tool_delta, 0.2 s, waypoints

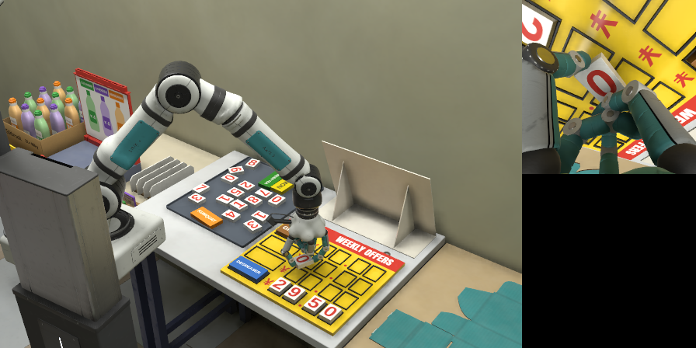R 88 1116 1382, 0 100 2, 89 -1 46, 42, tips 0 -44 146, -14 4 118, 12 18 146, -12 17 146, 20 7 91. Base. Camera 1173, -2 52 85, 100 4 0

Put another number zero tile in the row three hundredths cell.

R440516500500500480485t500510497i497502496m498494497r502494497l500499502 B500500500
